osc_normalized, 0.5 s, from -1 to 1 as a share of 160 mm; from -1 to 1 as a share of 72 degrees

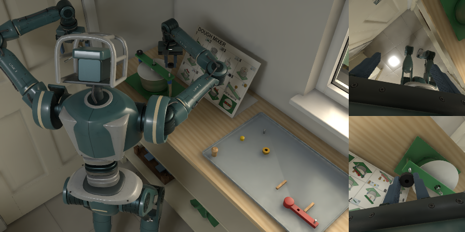R 499 -174 1046, 0 0 -100, -16 99 0, 29. L 357 219 1176, 0 0 -100, 0 -100 0, 110. Base. Camera -905 -449 2203, 68 13 -73, 17 -98 -1

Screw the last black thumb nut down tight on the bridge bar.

[0.024, 0.036, -0.009, 0.002, -0.003, 0.032, 1.00, 0.000, 0.000, 0.000, 0.000, 0.000, 0.000, -1.00, 0.000, 0.000, 0.000]
